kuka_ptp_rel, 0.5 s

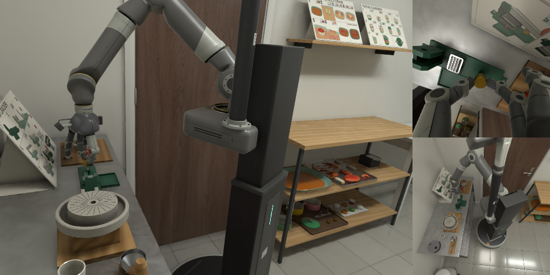R joints -29 41 18 107 -32 41 56, 440 361 76, 0 0 -100, 99 -11 0, 22, tips 0 -26 175, 30 94 176, 0 20 178, -30 95 176. Torso joints 853. Base. Camera -484 912 529, 55 -77 -32, -80 -60 8

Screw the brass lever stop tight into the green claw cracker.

PTP_REL {A1 -0.62, A2 0.77, A3 -0.83, A4 0.24, A5 -0.33, A6 -1.65, A7 1.13}
GRIP(7.7)
